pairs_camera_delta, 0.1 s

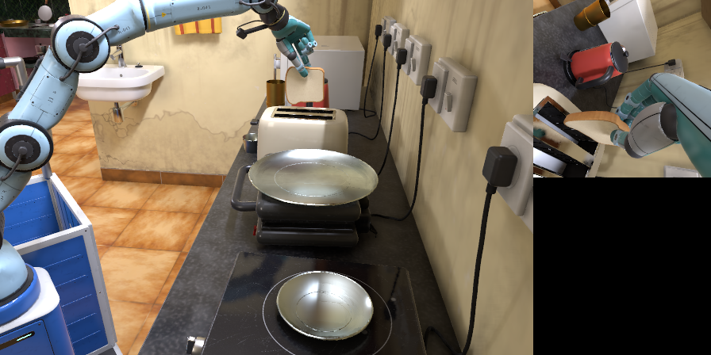R 108 -309 1202, 50 82 28, 22 -43 88, 4, tips 18 45 147, 28 66 149, 7 67 148, -12 49 73, -25 48 66. Camera 1362, 0 -90 -44

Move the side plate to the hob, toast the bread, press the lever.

position x=+0 y=+0 z=+0 grip=-1 thumb thumb_x=+0 thumb_y=+1 thumb_z=-1 index index_x=+0 index_y=-1 index_z=-1 middle middle_x=+0 middle_y=+0 middle_z=+0 ring ring_x=+0 ring_y=+0 ring_z=+0 little little_x=+0 little_y=+0 little_z=-1
